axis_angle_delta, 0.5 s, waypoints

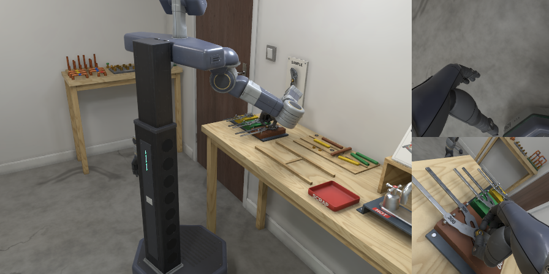R 466 -162 895, 0 4 -100, -3 100 4, 3, tips 17 33 106, 18 59 107, 7 44 74, -10 40 66, -21 39 59. L 107 468 496, -9 -47 -88, -15 -87 48, 96, tips 15 12 123, 21 -106 124, 4 -106 125, -13 -107 122, -28 -104 102. Base. Camera -947 -1185 1612, 63 66 -41, 72 -69 0

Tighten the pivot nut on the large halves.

right position: 0.0 -0.1 -0.3; rotation: -0.01 0.02 -1.00 11.0; gripper: 0.0; thumb: 0.3 1.8 -1.0; index: 0.4 -1.8 -1.0; middle: 0.0 0.0 -0.6; ring: 0.0 0.0 -0.5; little: 0.0 0.0 -0.4
left position: 0.0 0.0 0.0
base: 0.0 0.0 0.0
